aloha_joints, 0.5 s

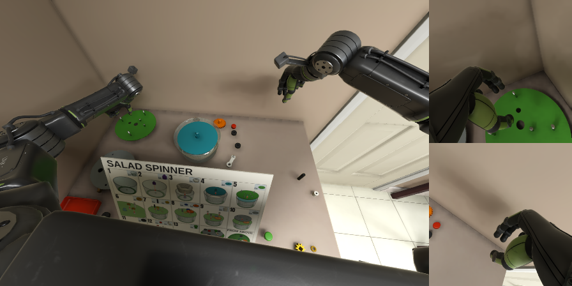R joints 86 42 -80 98 60 -74 52, 574 -164 241, 0 0 -100, 99 11 0, 24, tips 15 27 125, 24 66 126, 6 66 125, -10 41 66, -21 39 60. L joints 59 51 -66 76 29 -99 123, 536 500 96, 16 15 -97, 16 -98 -12, 52, tips 15 -13 124, 24 -80 125, 7 -80 125, -10 -40 66, -22 -39 60. Torso joints 451. Base. Head 9 56. Camera 95 11 608, 55 8 -83, 15 -99 0
[1.029, 0.898, -1.155, 1.333, 0.508, -1.731, 2.145, 0.54, 0.015, -0.013, 0.124, 0.024, -0.080, 0.125, 0.007, -0.080, 0.125, -0.010, -0.040, 0.066, -0.022, -0.039, 0.060, 1.507, 0.742, -1.395, 1.718, 1.043, -1.285, 0.902, 0.24, 0.015, 0.027, 0.125, 0.024, 0.066, 0.126, 0.006, 0.066, 0.125, -0.010, 0.041, 0.066, -0.021, 0.039, 0.060, 0.451, 0.000, 0.000, 0.000, 0.150, 0.978]

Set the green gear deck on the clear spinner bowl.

[1.016, 0.843, -1.177, 1.235, 0.501, -1.736, 2.239, 0.54, 0.015, -0.013, 0.124, 0.024, -0.080, 0.125, 0.007, -0.080, 0.125, -0.010, -0.040, 0.067, -0.021, -0.039, 0.060, 1.504, 0.741, -1.396, 1.720, 1.041, -1.285, 0.908, 0.24, 0.015, 0.027, 0.125, 0.024, 0.067, 0.126, 0.006, 0.066, 0.125, -0.010, 0.041, 0.066, -0.021, 0.039, 0.060, 0.453, 0.000, 0.000, 0.000, 0.150, 0.978]
